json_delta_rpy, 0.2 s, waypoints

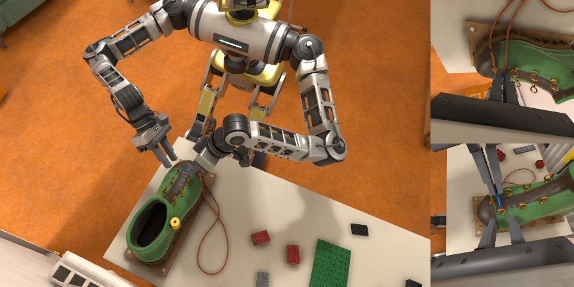R 486 -13 121, 23 63 -74, 95 2 31, 24. L 483 62 127, 29 -42 -86, 95 2 31, 4. Base. Camera 793 255 862, -48 -20 -85, -43 90 3

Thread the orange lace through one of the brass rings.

{"right": {"position": {"x": 0.8, "y": 3.4, "z": -3.0}, "grip": 0.15}, "left": {"position": {"x": 0.4, "y": -5.3, "z": -1.0}, "rotation": {"roll": 0.5, "pitch": -0.1, "yaw": -0.5}, "grip": 0.00}}
